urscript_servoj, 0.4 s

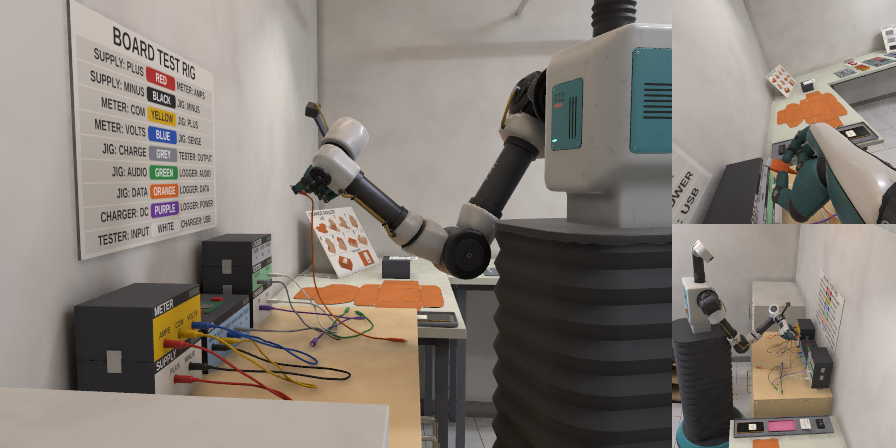R joints 25 -1 105 -63 -101 117, 463 -393 1164, 64 -49 -59, -61 -79 0, 4, tips 17 33 106, 18 59 109, 6 45 63, -10 43 56, -22 42 51. Torso joints 449. Base. Camera 604 843 1198, -18 -98 -8, -98 18 -1
servoj([0.4424, -0.0125, 1.8245, -1.1061, -1.7614, 2.0371])
rq_move(244)
set_thumb([0.017, 0.033, 0.106])
set_index([0.018, 0.059, 0.109])
set_middle([0.006, 0.045, 0.063])
set_ring([-0.010, 0.043, 0.056])
set_little([-0.022, 0.042, 0.051])
set_torso([0.449])
set_base([0.000, 0.000, 0.0000])

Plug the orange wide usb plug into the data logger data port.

servoj([0.3549, 0.1098, 1.7109, -0.8420, -1.7787, 2.0921])
rq_move(255)
set_thumb([0.017, 0.040, 0.103])
set_index([0.020, 0.050, 0.104])
set_base([0.000, 0.000, -0.0002])
